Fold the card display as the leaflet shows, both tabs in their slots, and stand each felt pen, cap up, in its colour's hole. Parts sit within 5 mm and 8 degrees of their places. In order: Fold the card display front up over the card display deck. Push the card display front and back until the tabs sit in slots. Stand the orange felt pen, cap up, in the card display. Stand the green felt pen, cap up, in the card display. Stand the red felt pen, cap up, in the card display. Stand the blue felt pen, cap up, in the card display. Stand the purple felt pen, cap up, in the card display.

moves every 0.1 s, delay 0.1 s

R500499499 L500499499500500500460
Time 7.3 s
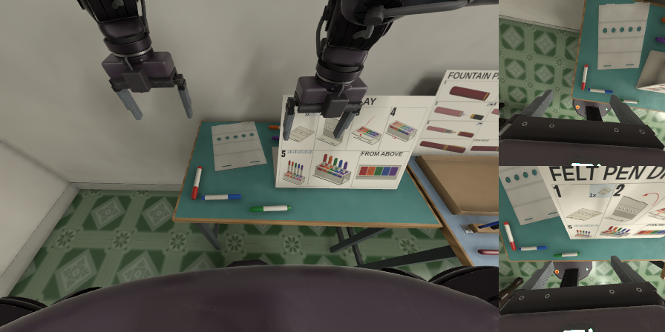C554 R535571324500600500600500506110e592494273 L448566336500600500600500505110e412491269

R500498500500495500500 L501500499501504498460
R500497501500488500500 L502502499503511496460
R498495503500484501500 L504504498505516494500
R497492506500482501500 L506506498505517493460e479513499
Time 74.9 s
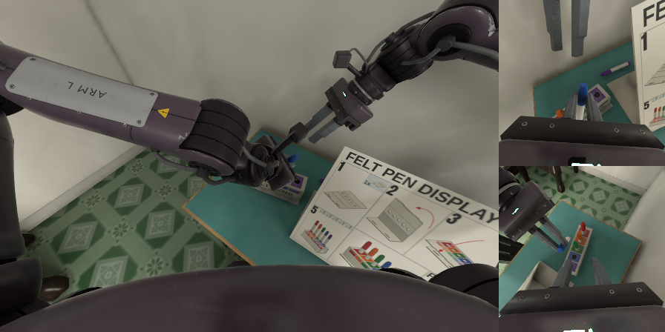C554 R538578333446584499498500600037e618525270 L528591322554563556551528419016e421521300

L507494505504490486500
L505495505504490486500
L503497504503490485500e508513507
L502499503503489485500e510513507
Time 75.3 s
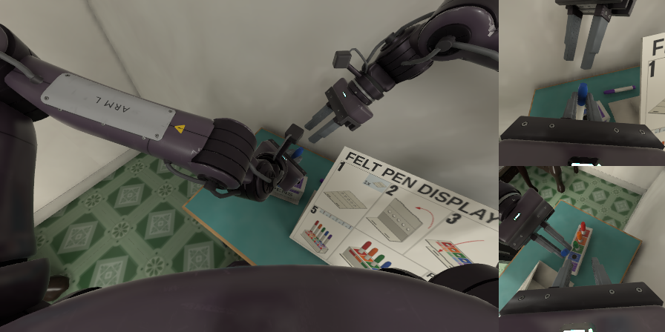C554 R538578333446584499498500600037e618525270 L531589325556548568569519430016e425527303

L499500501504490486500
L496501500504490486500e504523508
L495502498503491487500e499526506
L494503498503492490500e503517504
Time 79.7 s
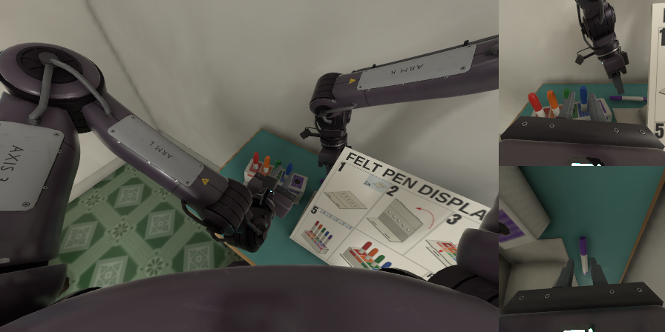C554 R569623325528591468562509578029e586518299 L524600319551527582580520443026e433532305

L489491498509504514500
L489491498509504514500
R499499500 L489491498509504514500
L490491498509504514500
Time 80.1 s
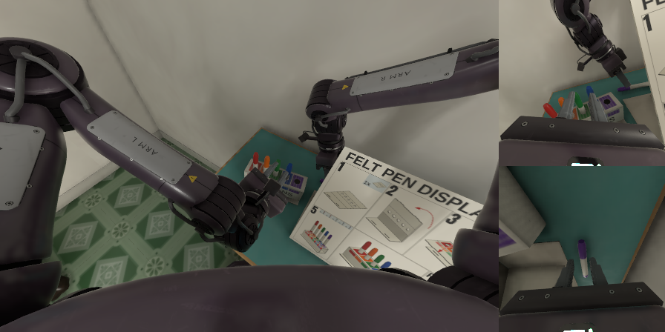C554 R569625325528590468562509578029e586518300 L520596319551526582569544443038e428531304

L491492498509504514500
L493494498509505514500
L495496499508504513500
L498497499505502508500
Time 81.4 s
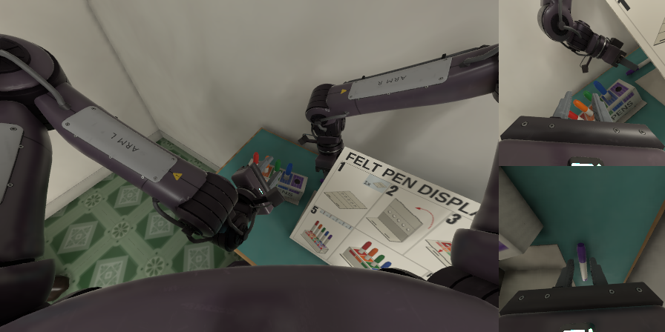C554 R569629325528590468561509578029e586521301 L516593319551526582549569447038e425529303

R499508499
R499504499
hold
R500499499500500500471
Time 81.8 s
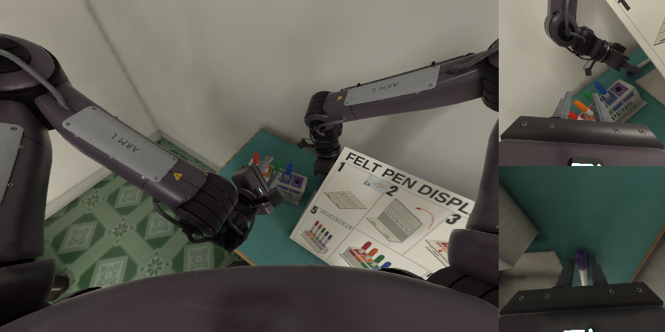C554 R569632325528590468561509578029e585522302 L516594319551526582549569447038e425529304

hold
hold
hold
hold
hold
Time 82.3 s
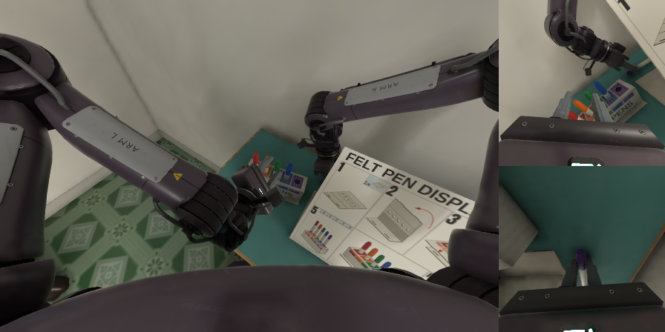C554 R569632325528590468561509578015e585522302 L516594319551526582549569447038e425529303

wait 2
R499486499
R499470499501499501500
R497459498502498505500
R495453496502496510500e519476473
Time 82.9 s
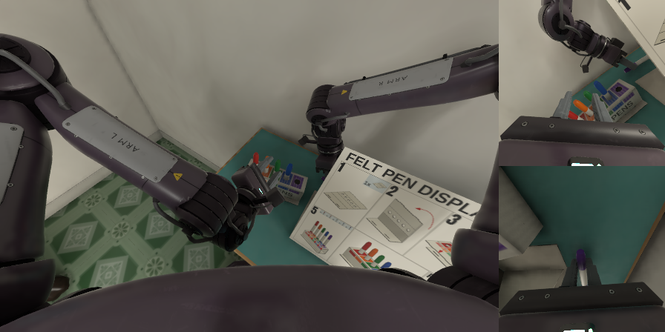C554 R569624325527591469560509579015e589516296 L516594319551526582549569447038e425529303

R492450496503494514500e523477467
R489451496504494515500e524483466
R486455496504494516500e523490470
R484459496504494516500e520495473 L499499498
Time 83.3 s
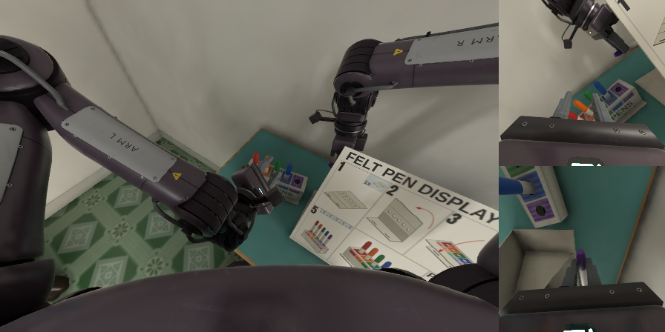C554 R565602324509597477550516585015e601507281 L516593319551526582549569447038e425529304

R482463497504493517500e518499477
R480468498504493517500e516503481
R479473499504494516500
R479477498504494516500
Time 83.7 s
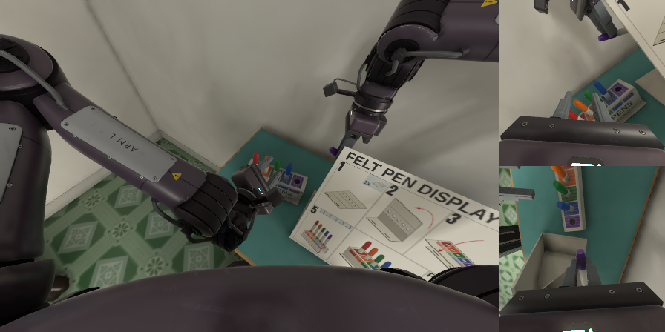C554 R557586323486597483536521591015e608509271 L516593319551526582549569447038e425530304

R478481498505494517500
R478486498505493517500
R479488498505493517500e515521495
R480489499504494517500e515524496
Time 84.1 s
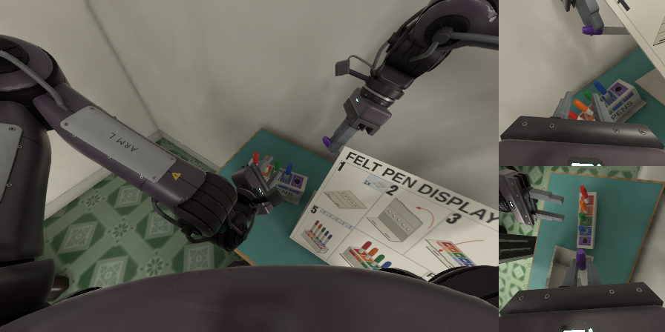C554 R549579323465593487523522595015e614514267 L516593319551526582549569447038e425529304

R481490498504494517500
R481490498505493517500
R483491498505493517500e511524496
R486493498505494517500
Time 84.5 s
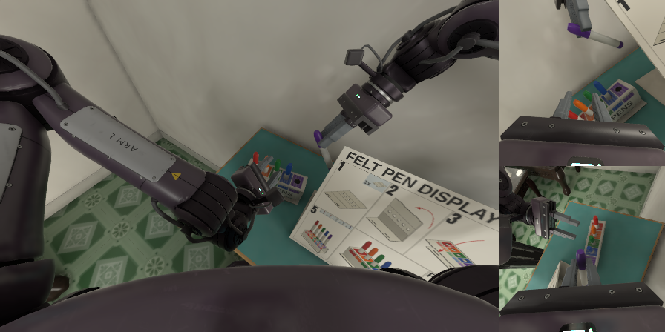C554 R540574322441580488505518598015e622527264 L516593319551526582549569447038e424530304

R489497498505494516500
R491503497504494516500
R494513497504494517500
R497523497505494517500
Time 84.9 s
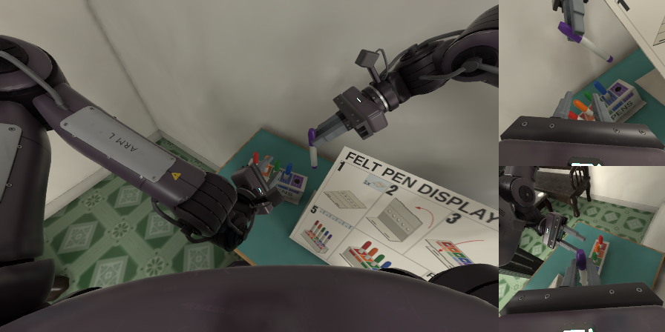C554 R535575322424564486492511599015e626537260 L516593319551526582549569447038e424529304

R501528497505494517500
R504529496504494515500
R504525497503496510500e500513501
R501518498
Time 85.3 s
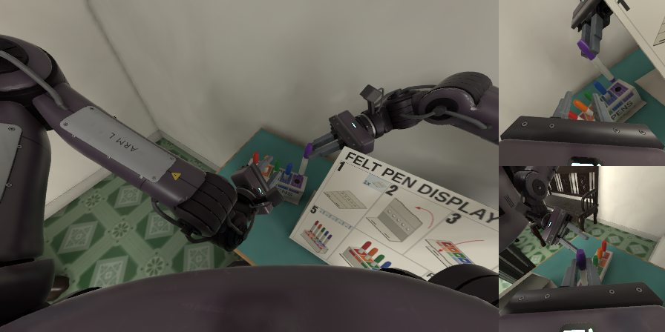C554 R536587321412545482481501598015e627545258 L516593319551527582549569447038e424529304

R500509498501500501500
R499501499
hold
hold
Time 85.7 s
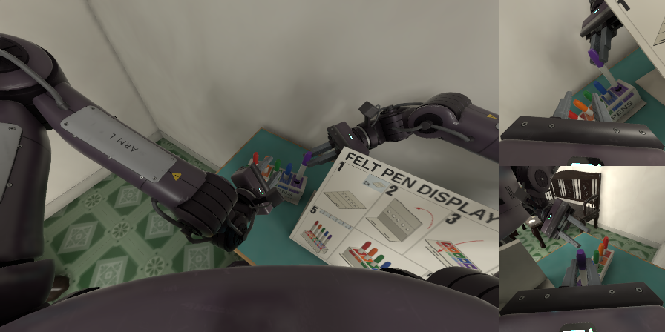C554 R537591321411543483480500598015e627546258 L516593319551526582549569447038e425529304

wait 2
R499500498
R499502498
R499503498
R499504499
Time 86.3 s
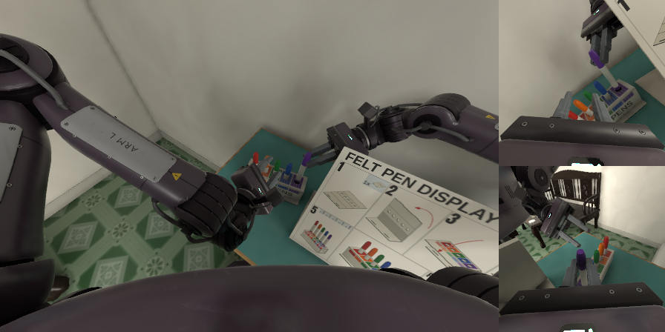C554 R537592321411543482480500598015e627546258 L516593319551526582549569447038e425529304

R499506499
R500506499
R500503499
hold
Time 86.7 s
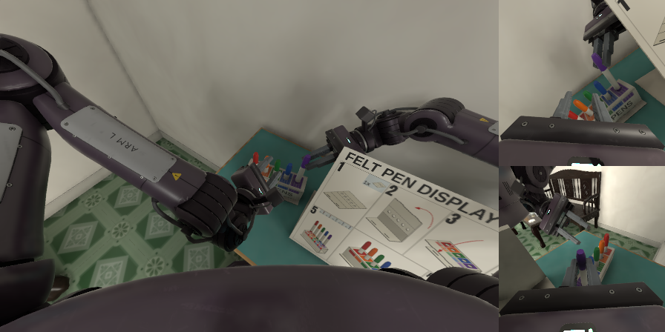C554 R537594321411543482480500598015e627546258 L516593319551526582549569447038e425529304

hold
R499509498 L502491502498500502500
R499519498 L502481507495500505500e470553502
R498522499 L499474514495499506500e486551503
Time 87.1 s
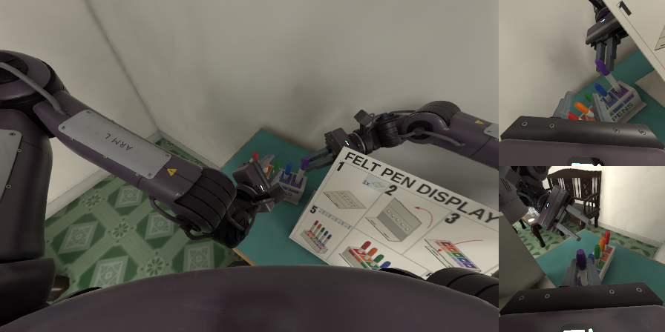C554 R537599320411543482480500598015e627546259 L517589321550532581547569444038e417541304

R499521499 L498467519498498506500e505507504
R501518499 L501462520499496507500e516460500
R500514498500500500514 L501459519498495508522e518435492
R499507498 L498465513496494510500e518438486
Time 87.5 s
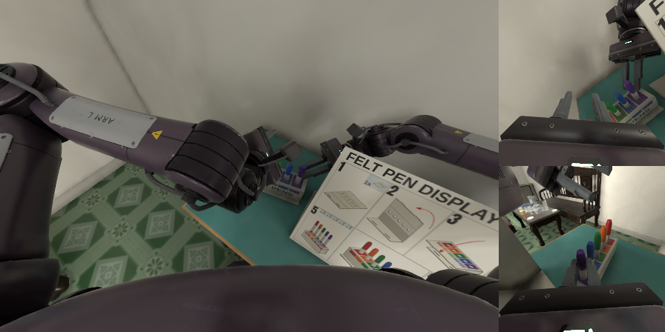C554 R537606320411542482480500598015e626547261 L517576329544539581542571444038e420537304

R499502499 L494477507494493512500e518448484
L488490499491493511500e512459483
L483501490488494510500e503472485
L478509483485498507500e487483485
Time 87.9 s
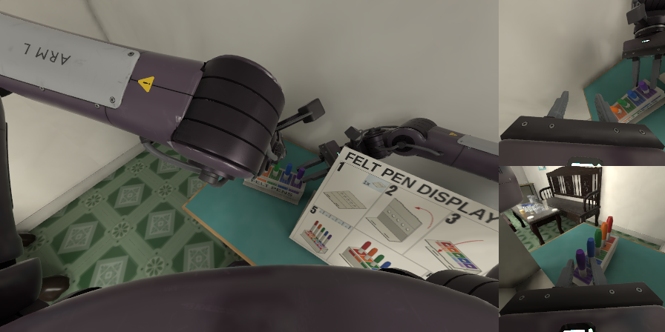C554 R536608320411543482480500598029e626547262 L512568330526557578535570438060e427511296

L473514479484501503500e469489483
R498499499 L470516478484503499500e458495480
L472516479484505497500e452501477
R499490499 L478513482486505497500e459508481
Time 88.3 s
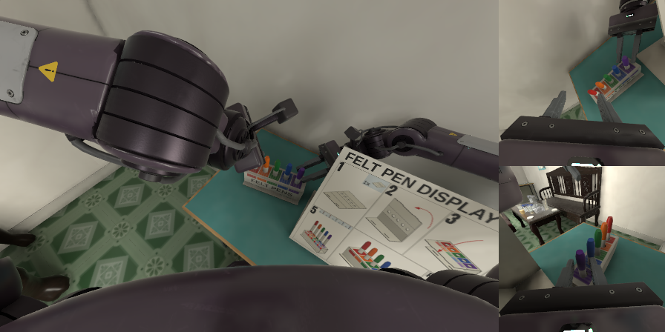C554 R536608320411543482480500598029e626547262 L500576321529574561532553421060e410508286

R500476499 L485509487489504498500
R499462501500501500500 L492506492493503499500
R496453504499501500500 L497502496
R494451506499501500500
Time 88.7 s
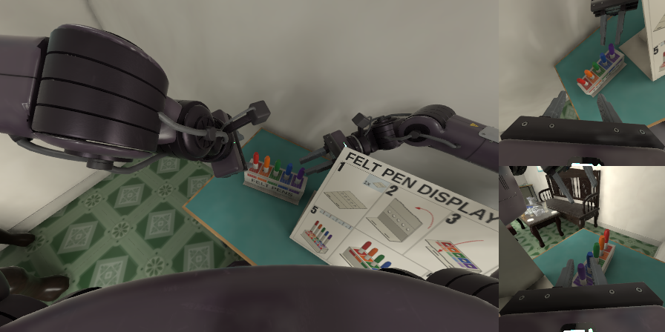C554 R536593322411543483482500598029e627546259 L496578318533579551529543415060e401512283

R493453506499501500530
R494462504499501500500
R496474502
R498485500
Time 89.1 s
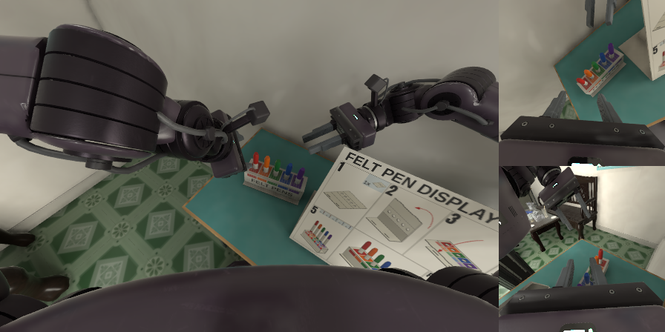C554 R534576324411543484483502599030e627544259 L496578318532579551529543415060e401512283

R499494500500500501500
hold
R499500499
hold
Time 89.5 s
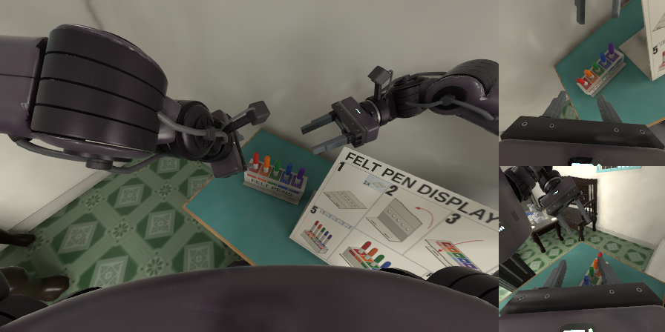C554 R534575324411542484483502599059e627544259 L496578318532579551529543415060e401512283

hold
hold
hold
hold
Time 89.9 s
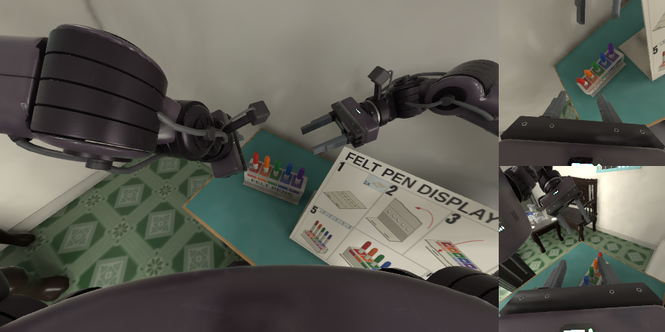C554 R534575324411542484483502599059e627544259 L496578318532579551529543415060e401512283

hold
hold
hold
hold
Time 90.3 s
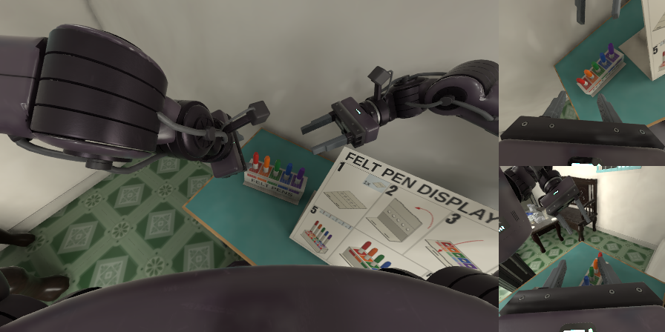C554 R534575324411542484483502599059e627544259 L496578318532579551529543415060e401512283

done
